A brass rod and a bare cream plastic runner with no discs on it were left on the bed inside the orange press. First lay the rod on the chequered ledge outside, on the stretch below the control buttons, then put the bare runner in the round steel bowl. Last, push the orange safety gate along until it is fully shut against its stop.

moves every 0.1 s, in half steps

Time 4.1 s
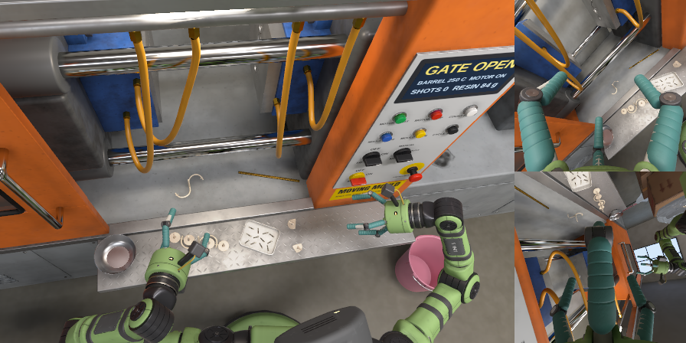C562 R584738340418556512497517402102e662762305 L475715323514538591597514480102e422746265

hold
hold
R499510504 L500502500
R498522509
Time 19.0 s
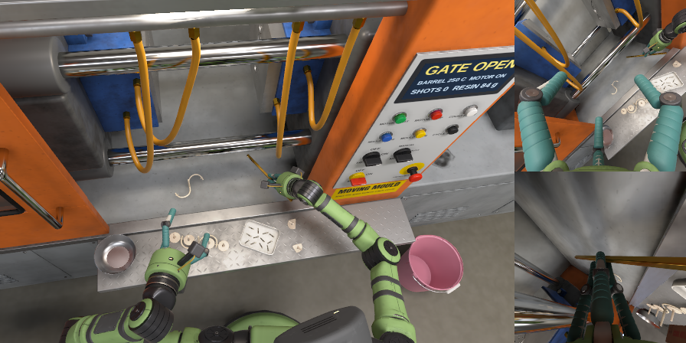C562 R539809401457573554546569443010e618778326 L475716323514538591597514479102e422746266

R533454378498452499500 L500500500
R556460379498452499500 L498504509
R575466384497454500500 L494510521
R592474392497458500500 L487524541
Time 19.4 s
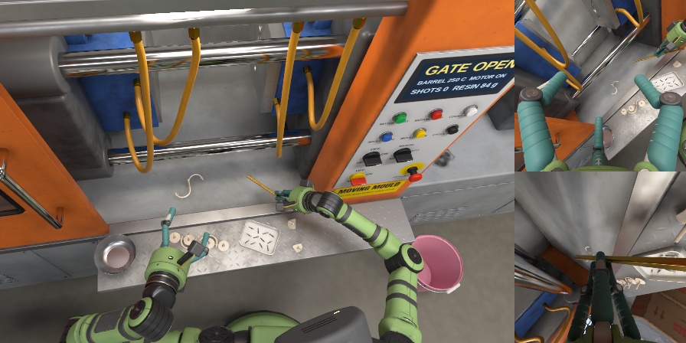C562 R546802381445573541559569457010e635777321 L475716324514538591597514479102e422747266

R605480404499460502500 L481536562
R616490416500460500500 L475554585497500503500
R625498431500462500500 L472568603495500506493
R631510446498462499500 L471582610493502512500
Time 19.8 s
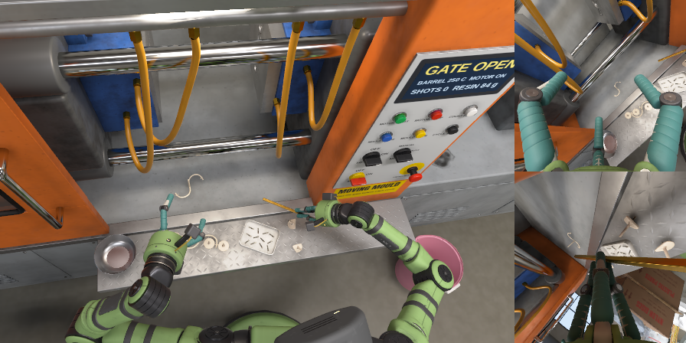C562 R564799366437573528567569471010e654775309 L472724337514539591597514479102e423757273

R635520459498464499500 L474590610489502517488
R637532474499466502500 L478598608485504522500
R635542488499468502500 L482604603484504523494
R632556501499472502500 L485610598484504526500
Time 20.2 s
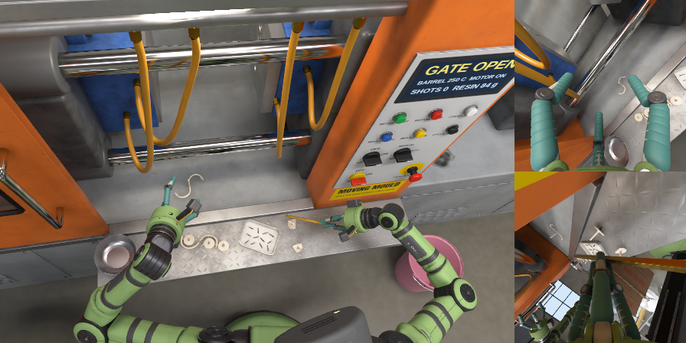C562 R583803361433573516571568483010e665773296 L468737353512546588595522476087e424763276

R625566513500476500500 L489614594484504526494
R609574518 L491618588483504527500
R591576521501492498500 L495622583483504527493
R566570520 L500626577482506529500
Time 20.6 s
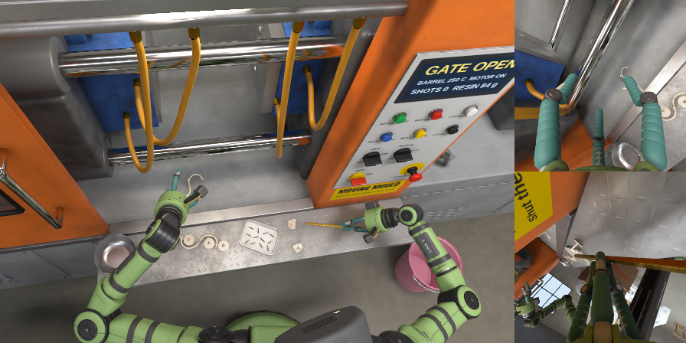C562 R605815363432573507572569492010e666774292 L467758370506556582589534470072e425763278

R546562516 L504628572482506529493
R528550513 L505632568479506529500
R518542507 L507634562479506529493
R510532503 L508636557479506532500
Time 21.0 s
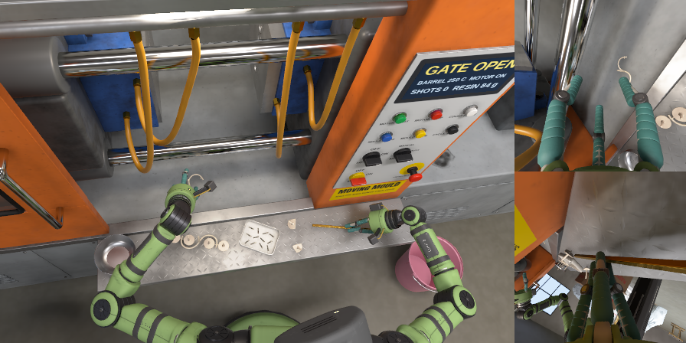C562 R611825365432573507573568492010e665777293 L468779381498566575582545463059e431773288

R506524502 L507636552478506534490
R503516503 L505638548477506535500
R502510501 L505636542477506535495
R500506500 L501624537483506527500
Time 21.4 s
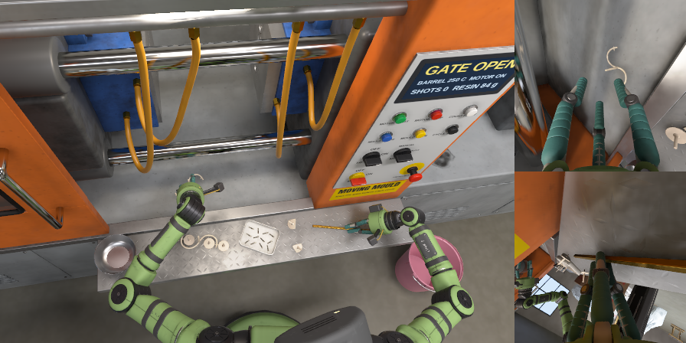C562 R612828365432573507573568492010e664779293 L469802390488573567570554454046e438781296

R500502500500500500515 L497606529489504517500
R498498499 L492580519
R496494499 L492554514497500503500
L494530508
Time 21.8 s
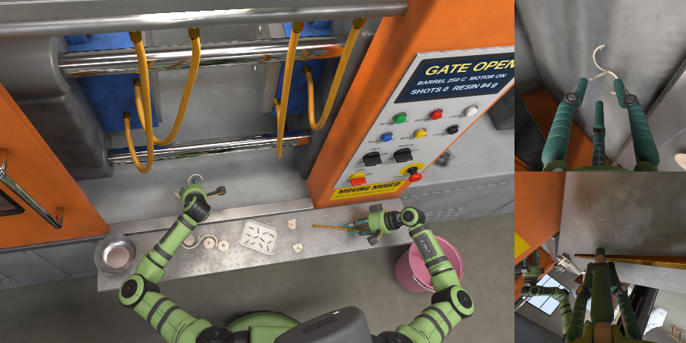C562 R612828365432573507572568493025e664779293 L469817394483575564565557450046e443786298

hold
hold
hold
hold
hold
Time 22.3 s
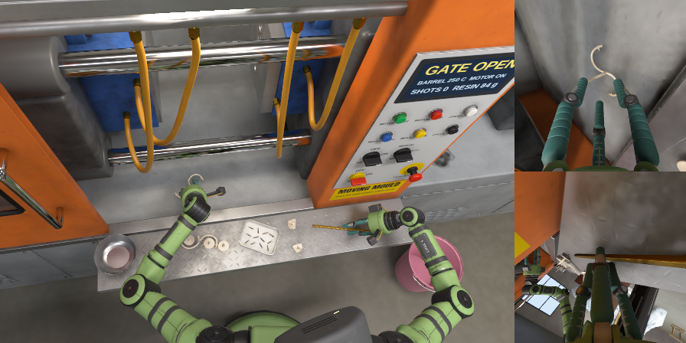C562 R611827365432573507573568492025e664778293 L468819394483575564565557450046e443786298

R500490500 L497504507
R500478500500500500504 L495512516500500500496
R500454497 L489528532500502500500
R499436492500500500515 L487540546500504500496
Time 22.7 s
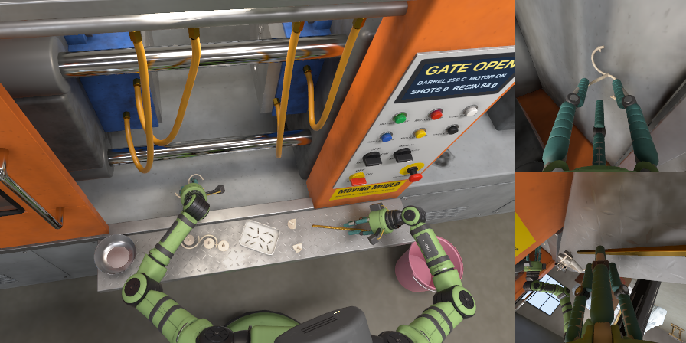C562 R611823365432573507573568492032e665777293 L467821397483575563565557450040e444787299

R494420485 L485544547500504500500
R492418478499500502507 L488540544500504500500
R490434477 L491532534500504500500
R492454481 L493522525
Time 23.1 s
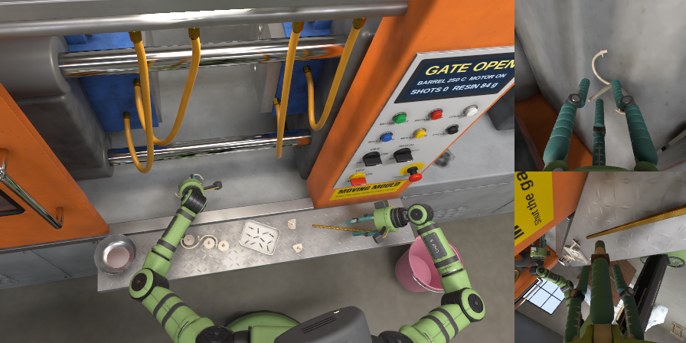C562 R610812362432573507573568492046e668773291 L466827404484576564564557448039e448788303

R494476488 L497512516
hold
hold
L500500500500500500493
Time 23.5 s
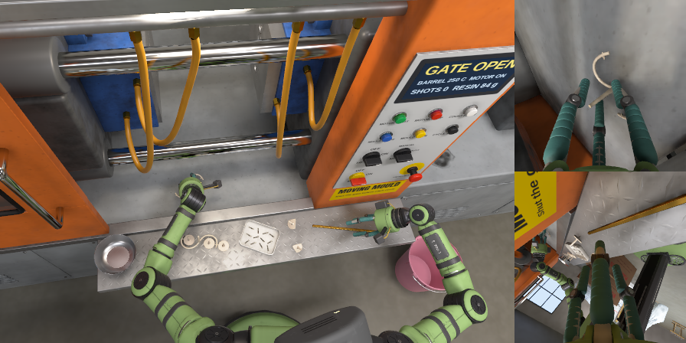C562 R610809361432573507572569492046e669771290 L465829406485576564564557448039e449788304

hold
hold
hold
L500500500500500500475
